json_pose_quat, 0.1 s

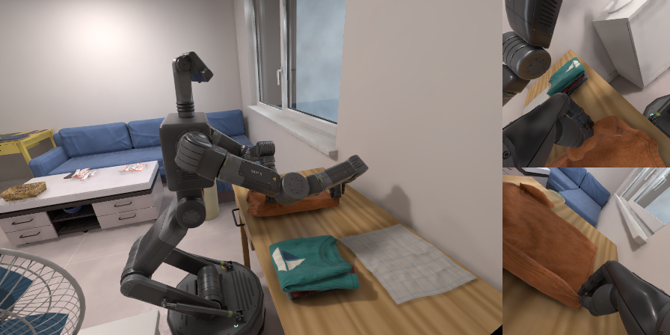R 607 -110 807, 0 3 -100, 9 100 3, 0, tips 13 37 125, 22 48 125, 2 47 125, -12 47 121, -27 49 109. L 296 -105 851, 0 0 -100, 10 100 0, 0, tips 14 -39 125, 21 -51 126, 5 -50 125, -13 -47 121, -27 -49 109. Base. Camera 61 -916 1362, 19 90 -39, 97 -23 -7
{"right": {"position": [0.607, -0.110, 0.807], "rotation": [0.000, 0.045, 0.999, 0.016], "gripper": 0.000, "thumb": [0.013, 0.037, 0.125], "index": [0.022, 0.048, 0.125], "middle": [0.002, 0.047, 0.125], "ring": [-0.012, 0.047, 0.121], "little": [-0.027, 0.049, 0.109]}, "left": {"position": [0.296, -0.105, 0.851], "rotation": [0.000, -0.049, -0.999, -0.001], "gripper": 0.000, "thumb": [0.014, -0.039, 0.125], "index": [0.021, -0.051, 0.126], "middle": [0.005, -0.050, 0.125], "ring": [-0.013, -0.047, 0.121], "little": [-0.027, -0.049, 0.109]}, "base": [0.000, 0.000, 0.000]}

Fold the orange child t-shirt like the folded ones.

{"right": {"position": [0.607, -0.102, 0.808], "rotation": [0.000, 0.042, 0.999, 0.017], "thumb": [0.018, 0.071, 0.109], "index": [0.019, 0.031, 0.116], "middle": [0.005, 0.039, 0.120], "ring": [-0.012, 0.046, 0.121]}, "left": {"position": [0.297, -0.087, 0.853], "rotation": [0.001, -0.040, -0.999, -0.001], "thumb": [0.019, -0.072, 0.108], "index": [0.019, -0.031, 0.116], "middle": [0.005, -0.041, 0.120]}}
